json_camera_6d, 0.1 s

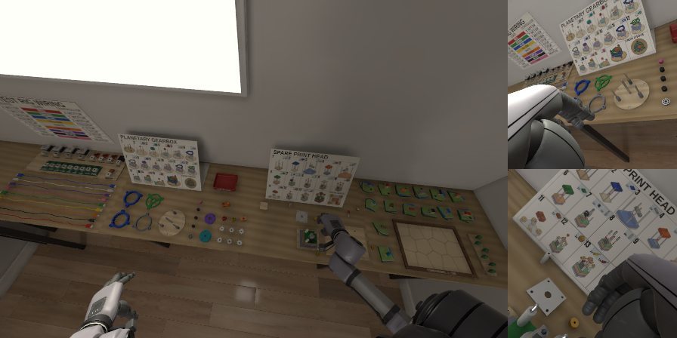R 309 263 832, 4 45 89, -7 -89 45, 23, tips 15 28 124, 22 66 125, 5 66 125, -11 40 66, -27 38 59. L -380 394 567, 0 53 85, 47 75 -47, 96, tips 15 12 123, 26 -105 124, 5 -106 125, -16 -106 122, -40 -102 103. Base. Head -28 58. Camera 961, 0 -53 -85
{"right": {"position": [0.309, 0.263, 0.832], "rotation": [-0.997, 0.076, 0.003, -0.067, -0.891, 0.450], "gripper": 0.023, "thumb": [0.015, 0.028, 0.124], "index": [0.022, 0.066, 0.125], "middle": [0.005, 0.066, 0.125], "ring": [-0.011, 0.040, 0.066], "little": [-0.027, 0.038, 0.059]}, "left": {"position": [-0.380, 0.394, 0.567], "rotation": [0.883, -0.398, 0.248, 0.469, 0.749, -0.468], "gripper": 0.096, "thumb": [0.015, 0.012, 0.123], "index": [0.026, -0.105, 0.124], "middle": [0.005, -0.106, 0.125], "ring": [-0.016, -0.106, 0.122], "little": [-0.040, -0.102, 0.103]}, "base": [0.000, 0.000, 0.000], "head": [-0.488, 1.013]}

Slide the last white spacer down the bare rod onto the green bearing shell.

{"right": {"position": [0.307, 0.235, 0.861], "rotation": [-0.976, -0.163, 0.143, 0.211, -0.865, 0.455], "gripper": 0.024, "thumb": [0.015, 0.027, 0.124], "index": [0.022, 0.066, 0.125], "middle": [0.005, 0.066, 0.125], "ring": [-0.012, 0.040, 0.065], "little": [-0.027, 0.038, 0.059]}, "left": {"position": [-0.380, 0.394, 0.567], "rotation": [0.883, -0.398, 0.248, 0.469, 0.749, -0.468], "gripper": 0.096, "thumb": [0.015, 0.012, 0.123], "index": [0.026, -0.105, 0.124], "middle": [0.005, -0.106, 0.125], "ring": [-0.016, -0.106, 0.122], "little": [-0.040, -0.102, 0.103]}, "base": [0.000, 0.000, 0.000], "head": [-0.487, 1.013]}
